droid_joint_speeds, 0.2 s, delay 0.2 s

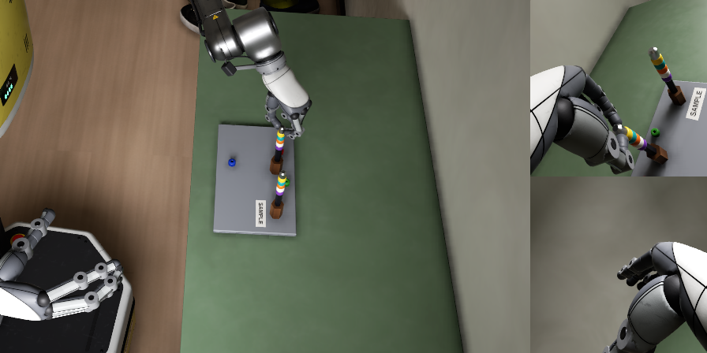R joints -8 37 66 130 -80 68 -107, 362 -418 558, 54 84 7, 84 -54 -4, 104, tips 9 -10 133, 25 112 135, 7 113 135, -11 113 131. L joints 41 53 -58 116 40 -58 38, 614 160 151, 0 0 -100, -83 56 0, 3, tips 18 -38 121, 18 -66 124, 7 -48 68, -11 -47 60. Torso joints 828. Base. Camera 586 -930 1444, 0 60 -80, 99 11 9

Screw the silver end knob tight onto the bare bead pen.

[0.00, 0.00, 0.00, 0.00, 0.00, 0.00, 0.00, 0.00, 0.000, 0.000, 0.000, 0.000, 0.000, 0.000, 0.000, 0.000, 0.000, 0.000, 0.000, 0.000, 0.00, 0.00, 0.00, 0.00, 0.00, 0.00, 0.00, 0.87, -0.001, 0.006, 0.000, 0.000, 0.000, 0.000, 0.000, 0.001, 0.020, 0.000, 0.009, 0.025, 0.000, 0.000, 0.000, 0.00]
